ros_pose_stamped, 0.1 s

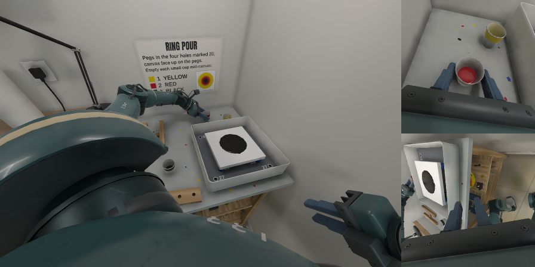R 350 -41 156, 25 54 -80, -12 -80 -58, 26. L 572 529 28, 64 -45 -62, -57 -82 1, 52. Base. Head 47 42. Camera 86 61 491, 51 54 -67, 73 -68 0
right_pose: {position: {x: 0.3503, y: -0.0407, z: 0.1561}, orientation: {x: -0.944, y: 0.098, z: -0.103, w: 0.297}}
right_gripper: {position: 0.0255}
left_pose: {position: {x: 0.5717, y: 0.5290, z: 0.0281}, orientation: {x: 0.859, y: -0.269, z: 0.415, w: 0.134}}
left_gripper: {position: 0.0524}
base: {forward: 0.0000, left: 0.0000, turn_left: 0.000}
head: {pan: 0.819, tilt: 0.736}

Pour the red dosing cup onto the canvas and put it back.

left_pose: {position: {x: 0.5715, y: 0.5293, z: 0.0276}, orientation: {x: 0.859, y: -0.270, z: 0.415, w: 0.134}}
left_gripper: {position: 0.0494}
base: {forward: 0.0000, left: -0.0001, turn_left: 0.000}
